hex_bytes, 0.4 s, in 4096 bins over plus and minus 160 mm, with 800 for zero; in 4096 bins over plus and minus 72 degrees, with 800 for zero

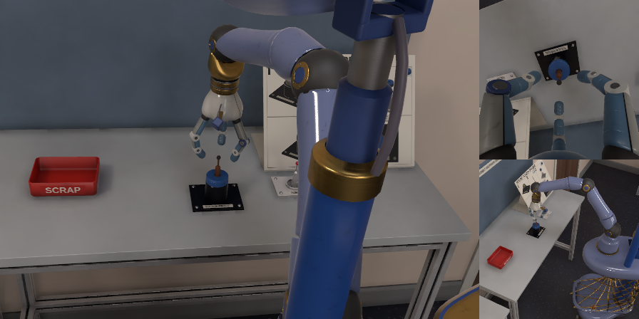R 7 653 1043, -1 100 0, -82 0 57, 66, tips 0 -41 146, 36 20 147, -36 20 147. Camera 792, 4 54 84, 100 -8 0

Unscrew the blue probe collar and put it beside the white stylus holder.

7F97FDAC080080080088C800800800800800800800800800
